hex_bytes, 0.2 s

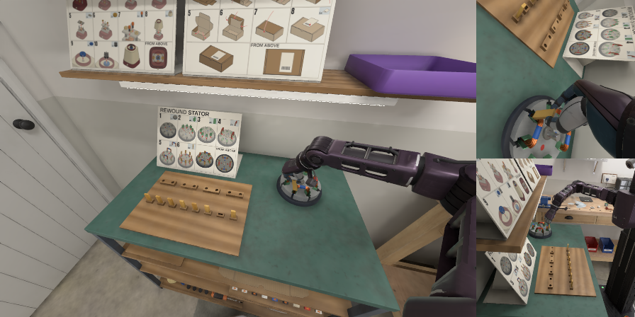R 210 444 409, 40 91 13, -78 26 57, 6, tips 13 26 104, 13 51 105, 6 37 56, -8 34 50, -18 34 45. Base. Head -7 39. Camera 1420, 0 63 77, 100 0 0

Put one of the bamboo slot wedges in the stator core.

81C81282680983A82BFFF800800800800800800800800800800800800800800800800800800800800
